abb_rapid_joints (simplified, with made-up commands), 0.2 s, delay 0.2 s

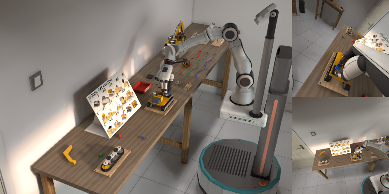R joints -10 17 103 25 71 -113, 543 234 101, -9 3 -100, 13 99 2, 7, tips 23 45 177, 22 83 178, 9 64 89, -14 61 79, -31 59 72. Torso joints 426. Base. Camera -134 2365 1447, 31 -79 -53, -93 -37 0
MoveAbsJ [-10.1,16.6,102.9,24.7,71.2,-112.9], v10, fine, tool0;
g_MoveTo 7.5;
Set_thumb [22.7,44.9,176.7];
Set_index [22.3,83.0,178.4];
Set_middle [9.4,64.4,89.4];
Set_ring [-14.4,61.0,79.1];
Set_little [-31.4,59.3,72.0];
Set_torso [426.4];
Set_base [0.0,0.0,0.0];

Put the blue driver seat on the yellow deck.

MoveAbsJ [-10.1,16.9,103.5,25.6,70.2,-113.5], v20, fine, tool0;
g_MoveTo 0.0;
Set_thumb [24.3,56.9,173.6];
Set_index [23.9,72.1,175.2];
Set_middle [9.3,64.4,89.2];
Set_ring [-14.8,60.8,79.5];
Set_little [-30.8,59.2,72.1];
